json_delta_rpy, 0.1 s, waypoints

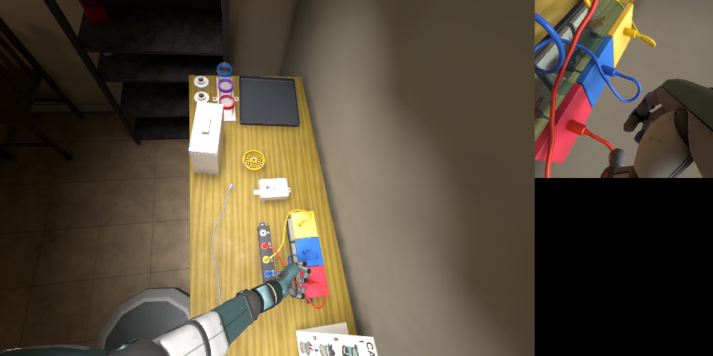R 269 -631 975, -30 -82 -49, 94 -34 0, 14, tips 17 26 106, 17 68 108, 6 44 74. Base. Camera 269 -382 1818, 39 -14 -91, -4 -99 14

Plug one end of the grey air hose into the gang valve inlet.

{"arm": {"position": {"x": 1.9, "y": 10.0, "z": 10.0}, "rotation": {"roll": 4.6, "pitch": 7.5, "yaw": 3.6}, "thumb": {"thumb_x": -0.3, "thumb_y": -0.5, "thumb_z": -0.5}, "index": {"index_x": 0.0, "index_y": 0.0, "index_z": 0.2}, "middle": {"middle_x": 0.0, "middle_y": 0.1, "middle_z": 0.3}}, "base": {"forward": -0.7, "left": 0.0, "turn_left": 0.0}}
